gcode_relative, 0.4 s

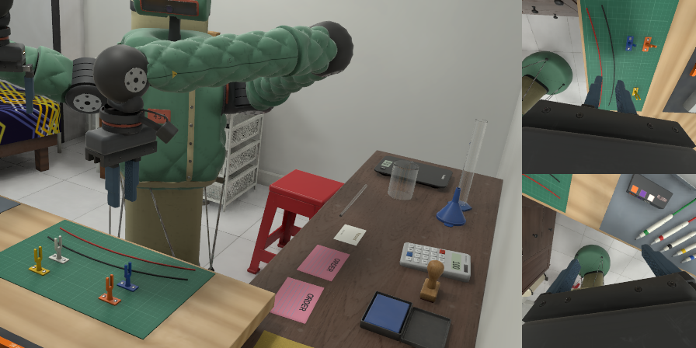R 572 -390 1069, 0 0 -100, 0 -100 0, 110. L 836 -149 994, -1 0 -100, 65 -76 0, 25. Camera 1699 -147 1394, -90 24 -37, 22 97 10

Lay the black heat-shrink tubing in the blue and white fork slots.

T1 G91 G1 X0.2 Y0.3 Z0.0
T2 G91 G1 X0.4 Y-18.4 Z-51.4 A0.0 B0.0 C11.9 S25.5
